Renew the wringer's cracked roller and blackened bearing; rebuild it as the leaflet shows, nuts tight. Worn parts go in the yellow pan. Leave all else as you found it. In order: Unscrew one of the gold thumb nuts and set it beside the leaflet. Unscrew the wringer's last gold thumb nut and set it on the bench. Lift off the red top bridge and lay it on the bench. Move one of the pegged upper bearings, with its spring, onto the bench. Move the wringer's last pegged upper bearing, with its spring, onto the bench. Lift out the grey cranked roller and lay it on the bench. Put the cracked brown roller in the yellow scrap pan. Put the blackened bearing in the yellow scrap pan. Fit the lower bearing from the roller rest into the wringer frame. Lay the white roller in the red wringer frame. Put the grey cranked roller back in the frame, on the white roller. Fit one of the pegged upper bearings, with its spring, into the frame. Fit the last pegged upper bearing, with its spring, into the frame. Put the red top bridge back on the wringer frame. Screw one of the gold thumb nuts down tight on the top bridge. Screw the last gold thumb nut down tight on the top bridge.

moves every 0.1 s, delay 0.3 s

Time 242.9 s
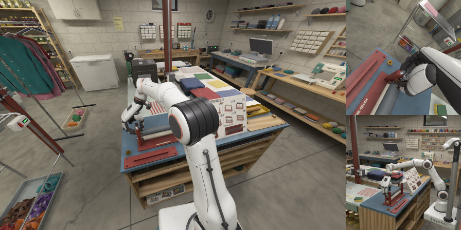C538 R446634381515599505406516468027t522543677i533591678m509591678r486560580l469559572e514548304

Rt500497500i500503500m500503500
Rt500496500m500503500
Rt500495500
hold
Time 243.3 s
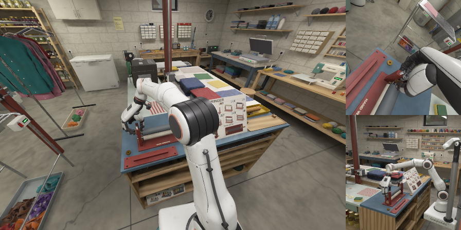C538 R446634381515599505406515468031t522541677i533594678m509593678r486560580l469559572e514548304

Rt500496501
Rt500496501
hold
Rr501500500l499500500
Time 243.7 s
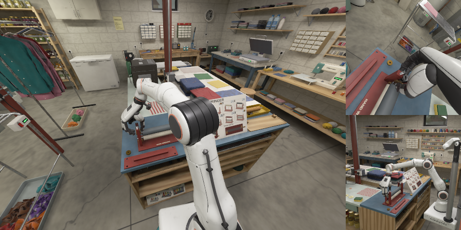C538 R446634381515599505406515468037t521538677i533595678m509596678r486560580l469559572e514548304

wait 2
R502484500r499500500l501500500
R502466500
R502454499500501501500t500500499r499498505l501498505
R502453498500504501500t500503500m500499500r500497514l502496512
R505458495500514501500t500507499i500498500m500497499r500498511l501497510
R509468490499525502500t500502500i500499500m500499500r500499507l501499506
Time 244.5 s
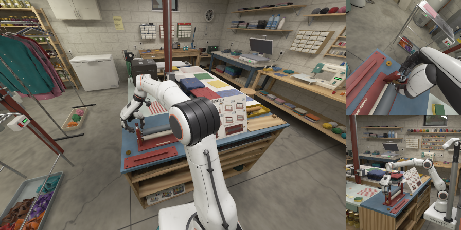C538 R446627381515599505406515468039t521535677i533595678m509596678r486560580l468559572e515548303

R516484482500530503500
R523500474501531503500
R528512468501530503500
R529518465501529503500
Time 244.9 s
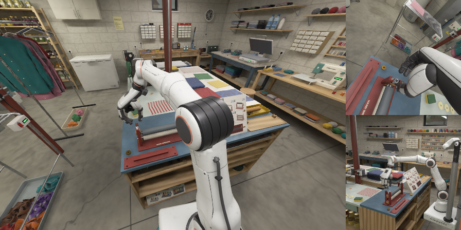C538 R448610378513599501402513489033t521540676i533594678m509594678r486557593l470555584e520543295

R529524466502529502500
R527528470502530502500
R520532479502527502500
R514534487502524501500
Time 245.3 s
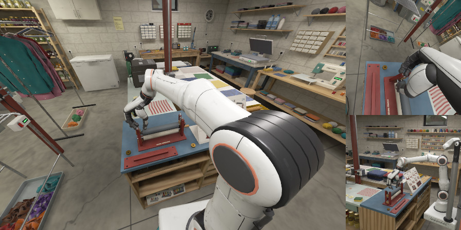C538 R458614366508600497407509535035t521538676i533594678m509594678r486557594l470555584e533536270

R510534493501521500500
R506530496502518500500
R503527498502516500500
R502526498502515500500
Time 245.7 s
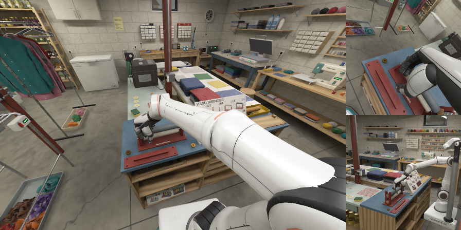C538 R467628356503600497429504571035t521538676i533594678m509594678r486557594l470555584e543537253

R502525498502514500500
R501522499502512500500
R500519500501511499500
R500518500501511499500
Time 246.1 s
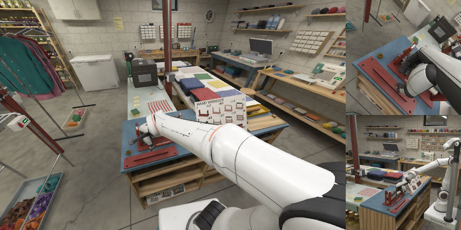C538 R468641355501600498451502587035t521538676i533594678m509594678r486557594l470555584e544537253

R501515500502509500500
R501509500501505500500
hold
hold
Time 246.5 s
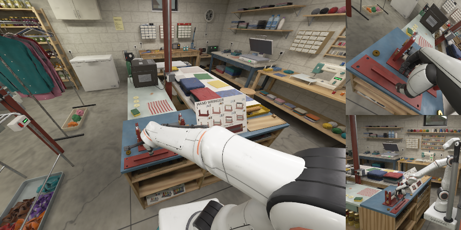C538 R468650355501600500468501595035t521538676i533594678m509594678r486557594l470555584e542536257

hold
hold
hold
hold
R500500501
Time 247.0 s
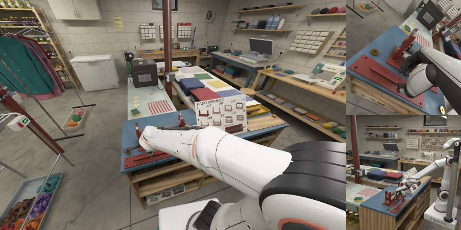C538 R468652356501600500472500596035t521538676i533594678m509594678r486557594l470555584e541536258

hold
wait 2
R501511499
R501522499500500501500
R501524499
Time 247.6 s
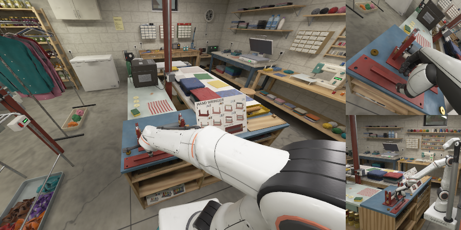C538 R468652356501600500472500596035t521538676i533594678m509594678r486557594l470555584e541536259

R501517499
R501509499
hold
R501499500
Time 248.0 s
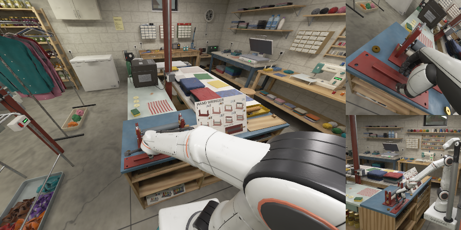C538 R468660356500600500472500596035t521538676i533594678m509594678r486557594l470555584e538536262

Rt500502500i500498500m500497500
Rt500504500i500496500m500495500
Rt500504500i500496500m500495500
Rt500504500i500495500m500495500
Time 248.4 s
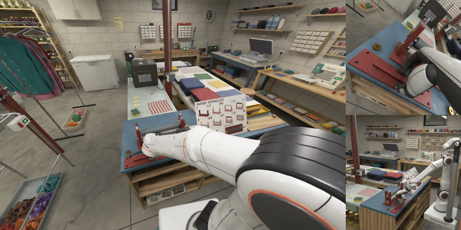C538 R468662356500600500472500596035t521538676i533594678m509594678r486557594l470555584e537536264

Rt500504500i500495500m500495500
Rt500504500i500495500m500494500
Rt500504500i500495500m500494500
Rt500504500i500495500m500494500
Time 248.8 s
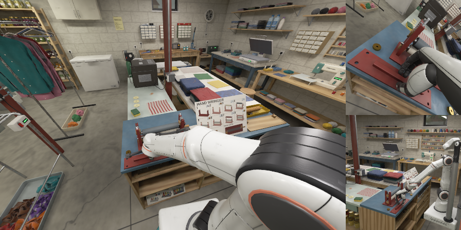C538 R468662356500600501472499596025t522543676i533589678m509588678r486557594l470555584e537536264

Rt500499500i500495500m500500499
Rt501511497i499495498m499494497r500501499l500500499
Rt502523492i498491496m499488494r500500496l500500497
Rt503532488i497486494m499484493r500500496l501501496
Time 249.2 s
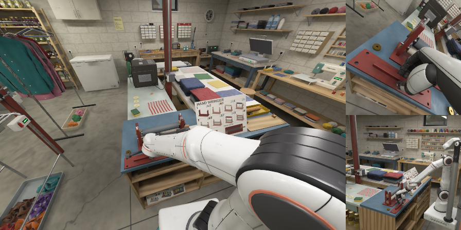C538 R468662356500600501472499596016t522547677i534583678m509583679r486557594l470555584e537536264

Rr500500496l501501496
Ri498485495m498484493r500500496l501501496
Rr500500496l501501497
Rr500501496l500501497
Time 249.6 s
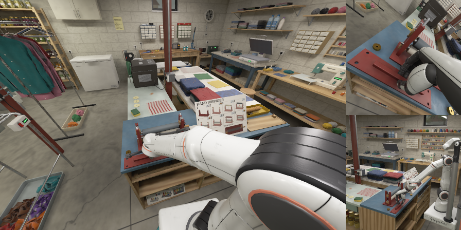C538 R468662356500600501472499596013t522549676i533582678m509582678r486557590l470556581e537536264

Rr500501496l500501497
R501497500
R501484500i497486494r499501497l500501497
R501467500
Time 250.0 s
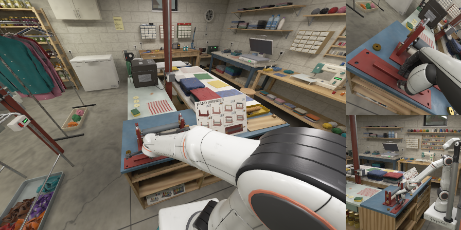C538 R468662356500600501472499596012t522549676i534582678m508582678r486558585l470557576e537536264

R500450500r499502498l500501498
R500438500
R500433502500499500500
R502435505r500502499
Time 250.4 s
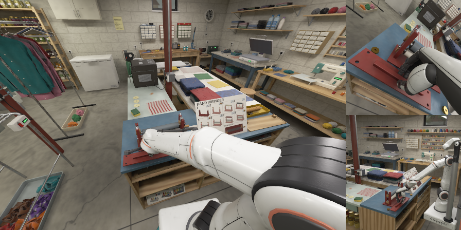C538 R469654355500600501472499596012t522549676i533582678m508582678r486558581l469559573e540536260

R506439515499499500500
R509443526
R513452538
R517462547500499500500
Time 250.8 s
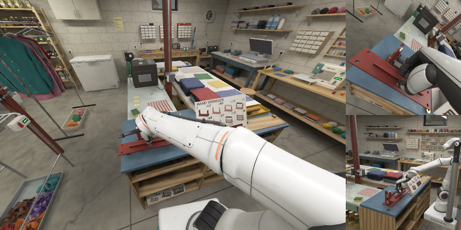C538 R469627357500600501472499596012t522549676i533582678m508581678r486561580l469559572e548538250

R519478553
R520492554
R518501547501500500500
R514503535
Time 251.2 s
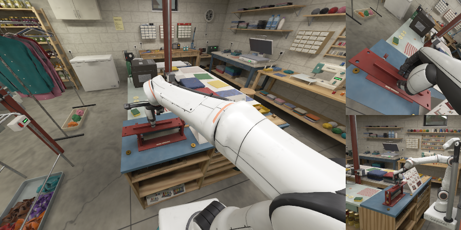C538 R475609374499600499470500595012t522549676i533582678m508581678r486561580l469559572e543537254

R508501518
hold
hold
hold
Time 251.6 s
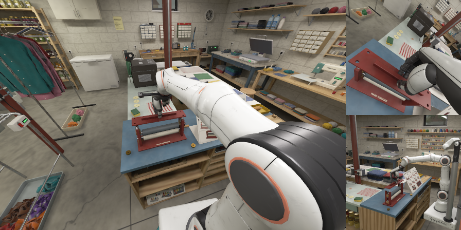C538 R482610392500600498470502595012t522549676i533582678m508582678r486561580l469559572e535536267

hold
hold
Rt502530488i497485494
hold
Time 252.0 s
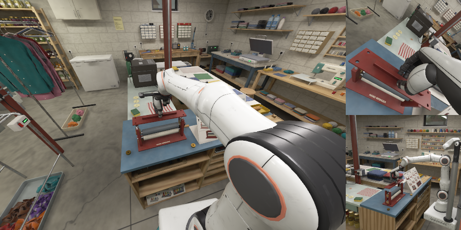C538 R482610393500600500470500595012t522549676i533582678m508581678r486561580l469559572e535536267

hold
R500500498501498500500
R500503498501496500500
R501502499501497500500
hold
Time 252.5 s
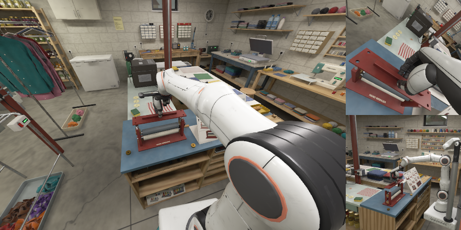C538 R482610393500600500469500595012t521549676i533582678m508582678r486561580l469559572e535536267

hold
hold
R501500499
R501503499501500500500
R501504499
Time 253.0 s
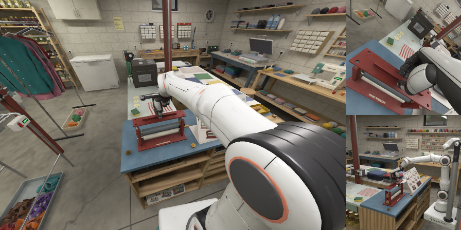C538 R482612393500600501466499594012t521549676i533582678m508582678r486561580l469559572e535536267

R501502498t501530489
R501500498
R500498499
hold
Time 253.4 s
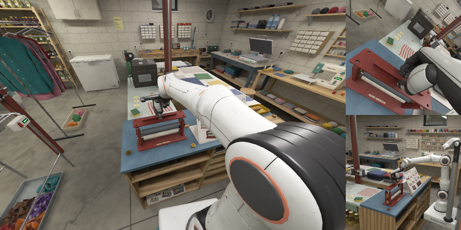C538 R482614393500600502466498594012t521549676i533582678m508582678r486561580l469559572e535536267

R501497499
hold
hold
hold
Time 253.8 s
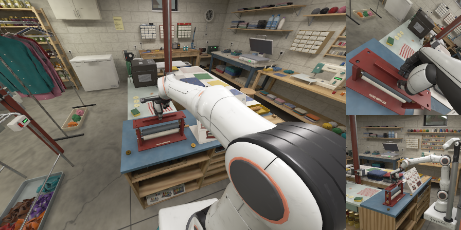C538 R482615393500600502466498594012t521549676i533582678m508582678r486561580l469559572e535536267

R501501499
R501506499
R500508500499500500500
R500507500
R501503499
hold
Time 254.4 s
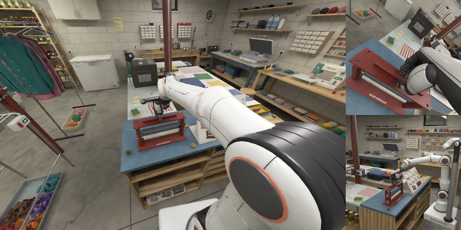C538 R482617393500600502466498594012t521549676i533582678m508582678r486561580l469559572e535536267

hold
hold
hold
R501499499t500523492i499488496m500488495
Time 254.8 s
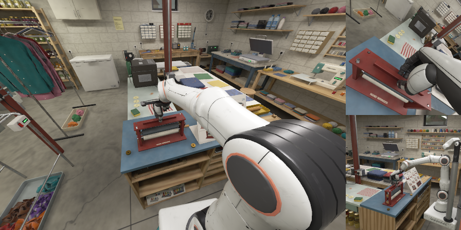C538 R482620393500600501466499594012t521549676i533582678m508582678r486561580l469559572e534536268

Rt500508498i500496499m500496498
Rt500499500i500501500m500501500
Rt500499500i499501500m500501500
Rt500499500i499502500m500502500
Rt500498500i500502500m500502500
Rt500495500i500505500m500507500r500499502l500499502
